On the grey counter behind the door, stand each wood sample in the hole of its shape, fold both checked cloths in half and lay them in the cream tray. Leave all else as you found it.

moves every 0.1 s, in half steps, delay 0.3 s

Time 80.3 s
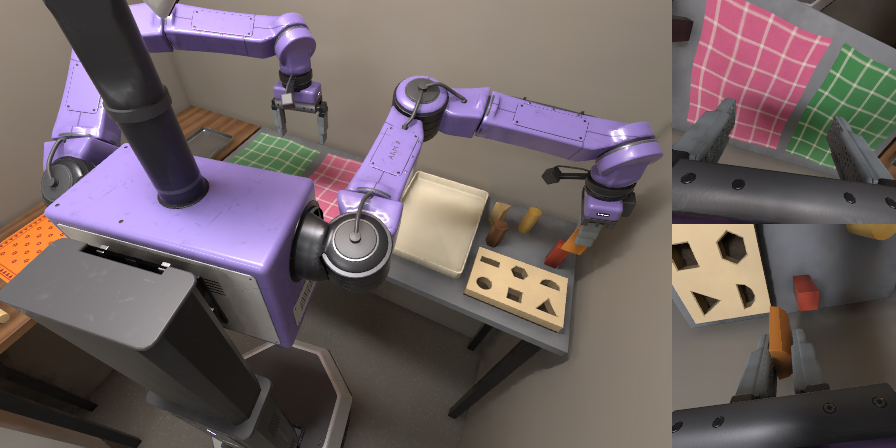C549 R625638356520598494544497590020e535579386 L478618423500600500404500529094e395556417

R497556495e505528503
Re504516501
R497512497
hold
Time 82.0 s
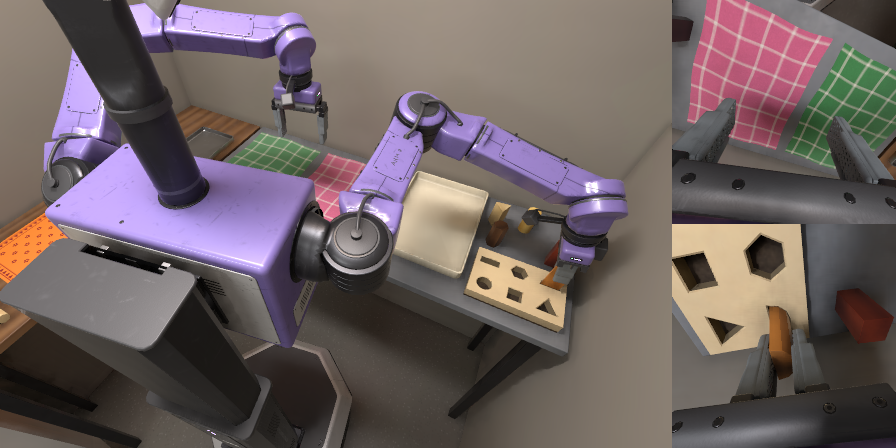C549 R621657348519598494546497589020e536586387 L478618423500600500404500529094e395556417

R500516500
R500514500500500500512
R500512500
hold
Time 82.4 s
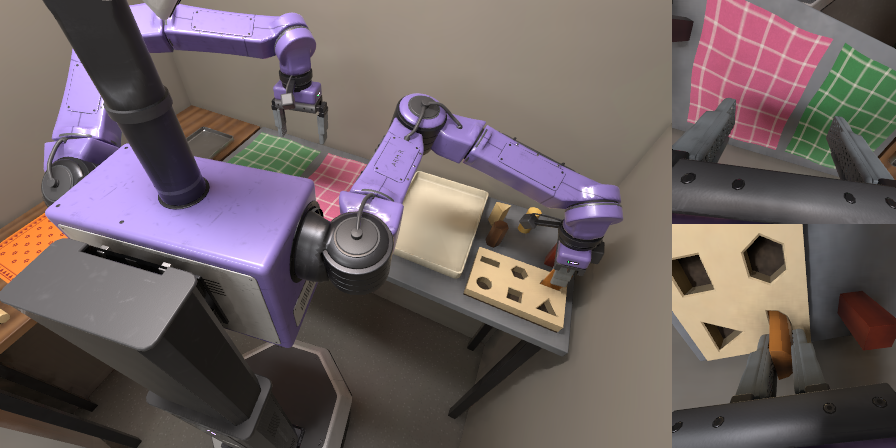C549 R621660348519598494546496589020e537588388 L478618423500600500404500529094e395556417

hold
hold
hold
R500472500e496494501
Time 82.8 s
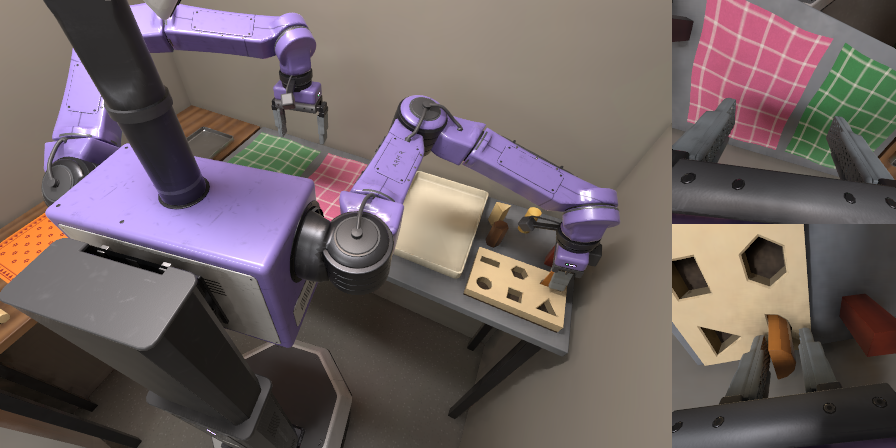C549 R621662348519598494546496589032e537588388 L478618423500600500404500529094e395556417

R499442504500500500504e492478500
R500402516500502502500e484454499
R502380537501504504515e483438494
R505392581504508511500e485442493
R510422623505510515506e492456492
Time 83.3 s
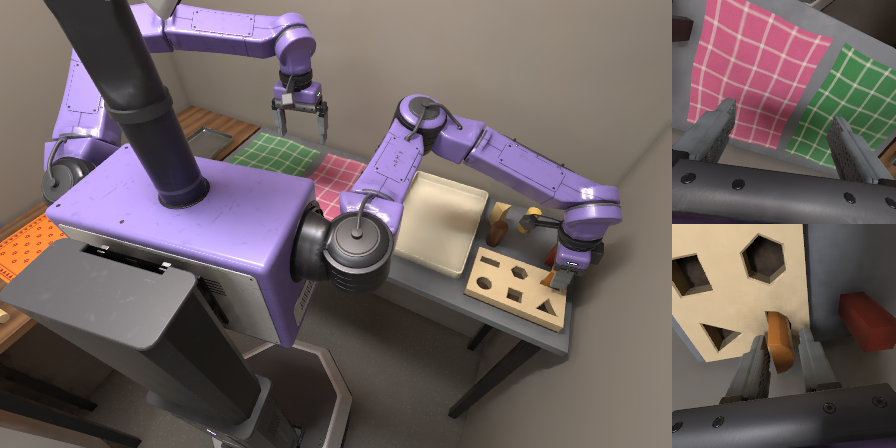C549 R621659348519598494546496589035e537588388 L479618423500600500404500529094e395556417

R513460658506512520500e504474491
R513486675506514520500e519484488
R513506677508514520500e534494483
R511520666508514520500e543508481
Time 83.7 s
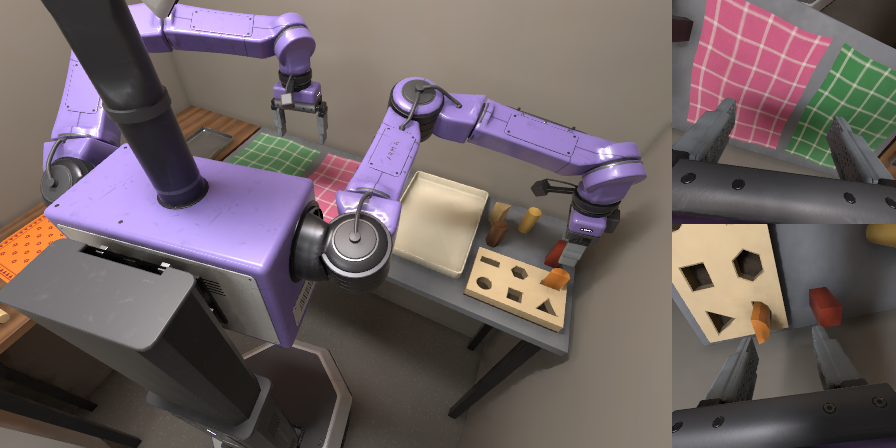C549 R621643358515599495549497587056e534579387 L478618423500600500404500529094e395556417

R507536626507512514500e542522487
R504548583506508510500
R503544542
hold
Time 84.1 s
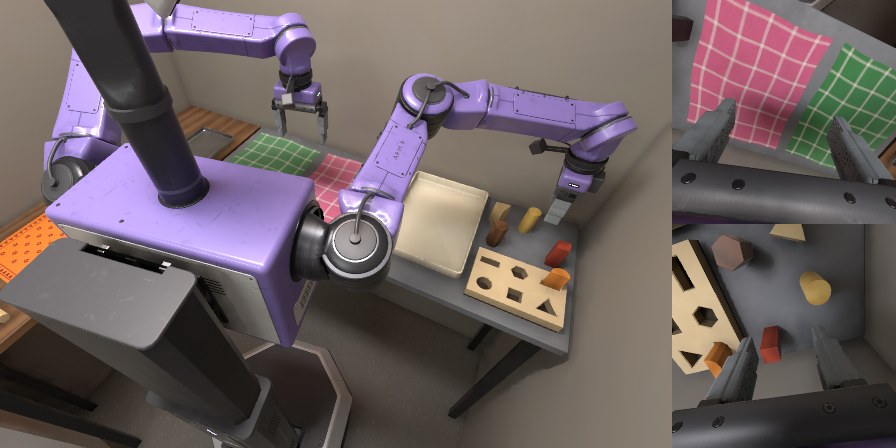C549 R624642384504600497555500584056e538578385 L478618423500600500404500529094e395556417

hold
R500504502
hold
hold
